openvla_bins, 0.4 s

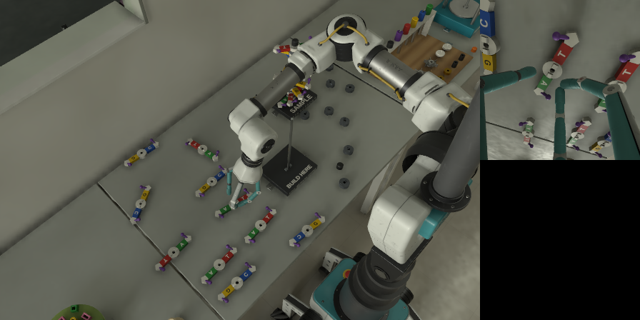R -9 135 1263, -20 66 72, 53 69 -49, 27, tips 0 -46 200, 6 4 200, -6 4 200. Base. Camera 1936, -6 -54 -84

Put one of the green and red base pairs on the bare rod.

129 137 142 128 128 128 39 128 128 128 128 128 128 128 128 128 128 128 128
